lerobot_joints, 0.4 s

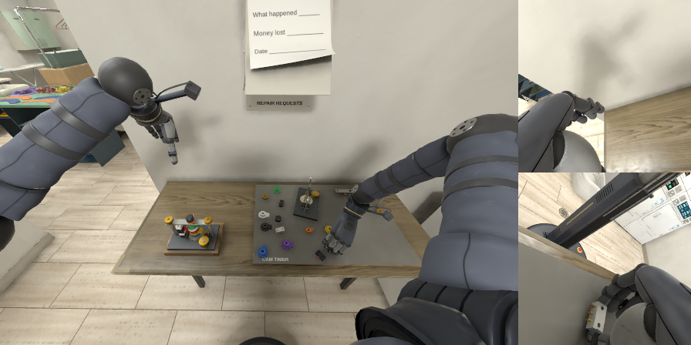R joints -63 123 0 93 -13 54 6, 329 -401 888, 16 20 -97, -70 71 3, 29, tips 15 25 124, 21 70 125, 4 69 124, -13 66 122, -28 68 110. L joints 89 19 -62 89 53 -101 57, 609 51 1243, 0 0 -100, -100 0 0, 96, tips 15 12 123, 21 -106 124, 4 -106 125, -13 -107 122, -28 -104 102. Torso joints 790. Base. Camera 130 -30 1510, 71 -27 -65, -35 -94 0
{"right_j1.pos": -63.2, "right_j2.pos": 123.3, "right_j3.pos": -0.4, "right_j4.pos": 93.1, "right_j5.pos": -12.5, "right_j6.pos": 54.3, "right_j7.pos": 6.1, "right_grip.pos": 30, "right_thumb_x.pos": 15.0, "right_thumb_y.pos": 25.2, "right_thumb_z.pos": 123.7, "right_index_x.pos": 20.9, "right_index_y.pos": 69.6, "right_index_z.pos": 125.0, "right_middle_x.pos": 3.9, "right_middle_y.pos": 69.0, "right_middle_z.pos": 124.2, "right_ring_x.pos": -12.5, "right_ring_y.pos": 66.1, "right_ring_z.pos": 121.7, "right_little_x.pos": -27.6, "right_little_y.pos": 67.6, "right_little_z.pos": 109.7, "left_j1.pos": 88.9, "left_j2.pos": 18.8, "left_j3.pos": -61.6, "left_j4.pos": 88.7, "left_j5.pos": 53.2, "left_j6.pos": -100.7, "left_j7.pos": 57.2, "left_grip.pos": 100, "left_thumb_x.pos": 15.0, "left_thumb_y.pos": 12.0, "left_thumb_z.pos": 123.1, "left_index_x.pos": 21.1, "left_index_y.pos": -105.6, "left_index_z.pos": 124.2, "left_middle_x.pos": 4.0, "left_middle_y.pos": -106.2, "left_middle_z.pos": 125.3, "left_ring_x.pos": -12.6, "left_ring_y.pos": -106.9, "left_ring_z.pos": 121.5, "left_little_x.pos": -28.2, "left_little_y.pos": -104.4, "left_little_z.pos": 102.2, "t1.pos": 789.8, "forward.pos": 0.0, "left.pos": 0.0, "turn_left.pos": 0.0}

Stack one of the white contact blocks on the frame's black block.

{"right_j1.pos": -62.7, "right_j2.pos": 123.3, "right_j3.pos": -0.6, "right_j4.pos": 93.2, "right_j5.pos": -12.6, "right_j6.pos": 54.4, "right_j7.pos": 6.2, "right_grip.pos": 15, "right_thumb_x.pos": 15.7, "right_thumb_y.pos": 32.1, "right_thumb_z.pos": 122.8, "right_index_x.pos": 20.9, "right_index_y.pos": 64.6, "right_index_z.pos": 124.0, "right_middle_x.pos": 3.9, "right_middle_y.pos": 67.6, "right_middle_z.pos": 124.6, "right_ring_x.pos": -12.5, "right_ring_y.pos": 65.2, "right_ring_z.pos": 121.7, "right_little_x.pos": -27.5, "right_little_y.pos": 66.6, "right_little_z.pos": 109.7, "left_j1.pos": 88.9, "left_j2.pos": 18.8, "left_j3.pos": -61.7, "left_j4.pos": 88.7, "left_j5.pos": 53.2, "left_j6.pos": -100.7, "left_j7.pos": 57.2, "left_grip.pos": 100, "left_thumb_x.pos": 15.0, "left_thumb_y.pos": 12.0, "left_thumb_z.pos": 123.1, "left_index_x.pos": 21.1, "left_index_y.pos": -105.6, "left_index_z.pos": 124.2, "left_middle_x.pos": 4.0, "left_middle_y.pos": -106.2, "left_middle_z.pos": 125.3, "left_ring_x.pos": -12.6, "left_ring_y.pos": -106.9, "left_ring_z.pos": 121.5, "left_little_x.pos": -28.2, "left_little_y.pos": -104.3, "left_little_z.pos": 102.2, "t1.pos": 789.8, "forward.pos": 0.0, "left.pos": 0.0, "turn_left.pos": 0.0}
